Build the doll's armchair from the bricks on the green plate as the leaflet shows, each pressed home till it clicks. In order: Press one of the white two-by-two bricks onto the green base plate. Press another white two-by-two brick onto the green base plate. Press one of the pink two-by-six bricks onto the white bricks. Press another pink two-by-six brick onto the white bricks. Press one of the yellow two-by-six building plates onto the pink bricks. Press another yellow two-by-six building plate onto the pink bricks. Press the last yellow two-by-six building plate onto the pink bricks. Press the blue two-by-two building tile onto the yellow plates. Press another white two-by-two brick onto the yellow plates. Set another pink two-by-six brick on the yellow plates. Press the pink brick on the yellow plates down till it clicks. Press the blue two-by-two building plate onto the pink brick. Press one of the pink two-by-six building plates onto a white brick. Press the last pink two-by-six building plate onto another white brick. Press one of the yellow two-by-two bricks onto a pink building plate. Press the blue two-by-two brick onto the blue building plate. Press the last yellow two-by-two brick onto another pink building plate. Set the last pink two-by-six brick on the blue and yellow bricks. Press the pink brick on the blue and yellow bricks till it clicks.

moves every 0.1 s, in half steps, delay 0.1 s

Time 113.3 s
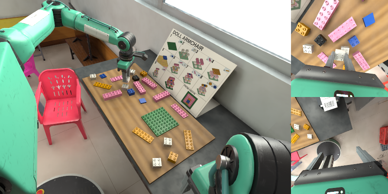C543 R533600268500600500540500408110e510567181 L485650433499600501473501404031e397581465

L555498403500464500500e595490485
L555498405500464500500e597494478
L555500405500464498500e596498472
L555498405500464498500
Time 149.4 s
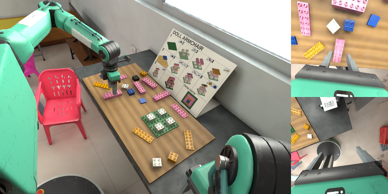C543 R533600268500600500540500408110e510568181 L468652413501600499549499413048e392582465

hold
hold
hold
hold
hold
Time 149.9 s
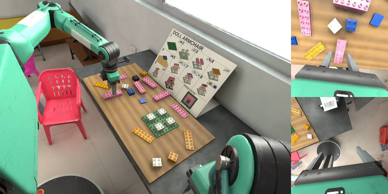C543 R533600268500600500540500408110e510568181 L467653414500600500549500413048e391582465

L500498498
hold
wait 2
L498514498
L498528498
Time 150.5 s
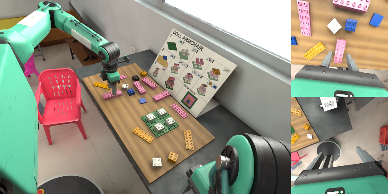C543 R533600268500600500540500408110e510568181 L468653414500600500549500413048e392582465

L498528500
L498522500
L498514498
L498508498
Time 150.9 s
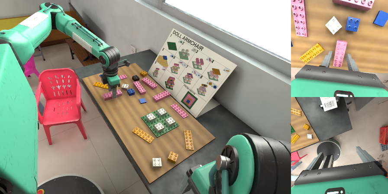C543 R533600268500600500540500408110e510568181 L468658414500600500549500413048e393584465

hold
hold
L498498500502500500460
L498498500502500500460
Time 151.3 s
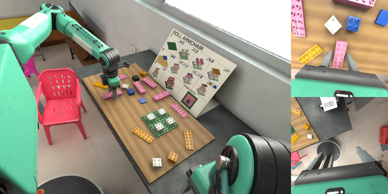C543 R533600268500600500540500408110e510568181 L468660413500600500549500413048e393585465

L498498500500500500464
hold
L498496500
L498482498
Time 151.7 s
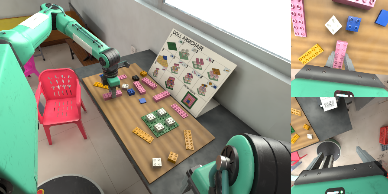C543 R533600268500600500540500408110e510568181 L468660414500600500549500413031e393585465

L498464498
Re502502502 L506450494e508478499
L517444489500498500500
L544458474
